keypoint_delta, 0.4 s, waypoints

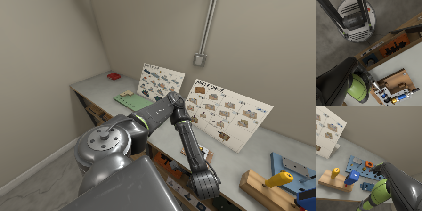R 465 283 5, 0 100 0, 82 0 57, 96, tips 15 -12 123, 21 106 124, 4 106 125, -13 107 122, -28 104 102. L 185 563 192, 46 51 73, 24 -86 45, 0, tips 21 -44 80, 17 -48 125, 6 -44 74, -10 -40 66, -22 -39 60. Base. Head 55 40. Camera 597, 0 64 77, 100 0 0

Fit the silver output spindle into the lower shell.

R500500499499499501499500501t500500500 L517500523t501500500i500500500m500500500r500500500l500501500 B500500500 E500500
